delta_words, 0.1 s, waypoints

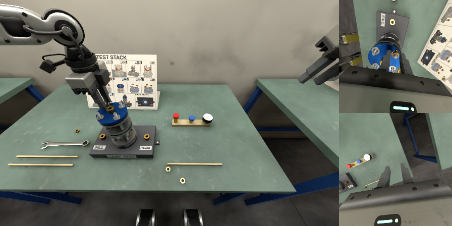R 389 155 281, 5 97 25, 98 0 -20, 29. L -224 255 299, 0 100 0, 6 0 100, 24. Base. Head 0 46. Camera 1280, 0 72 70, 100 0 0

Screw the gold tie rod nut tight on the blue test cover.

R right 0 tipaway 0 L right 0 tipaway 0 close 24 B500500500 E504500
